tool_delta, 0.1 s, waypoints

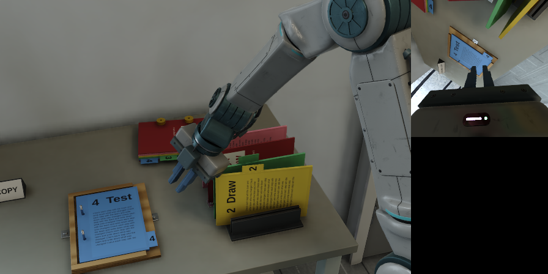R -72 688 794, -49 87 9, 63 43 -65, 14. Base. Camera 848, -1 59 81, 100 2 0

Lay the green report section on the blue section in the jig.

R549502444466545528500 B500500500
